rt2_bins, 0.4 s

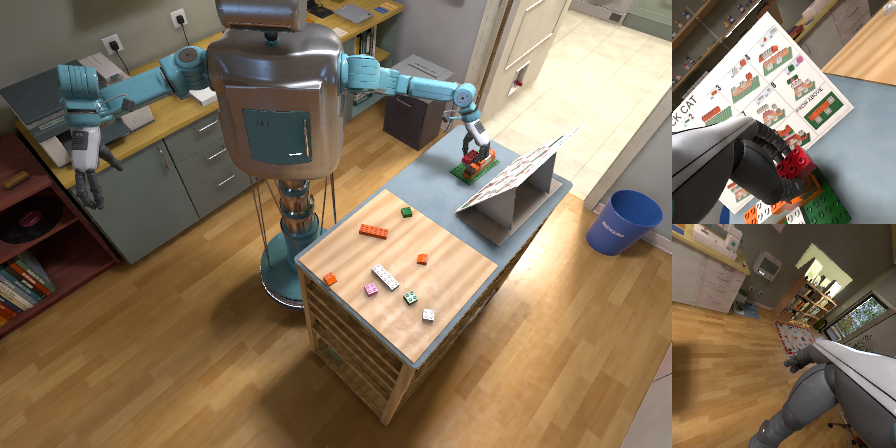R 476 -318 442, 0 0 -100, 100 0 0, 96, tips 15 -12 123, 21 106 124, 4 106 125. L -39 657 116, 0 -1 -100, -69 -73 0, 28, tips 16 -23 124, 24 -66 125, 6 -65 126. Base. Camera 1047 257 1099, -60 -5 -80, -8 100 -1

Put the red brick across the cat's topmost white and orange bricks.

0 128 128 128 128 128 128 0 128 128 128 128 128 128 128 128 128 85 176 121 128 128 125 220 128 128 128 128 128 128 128 128 128 128 128 128
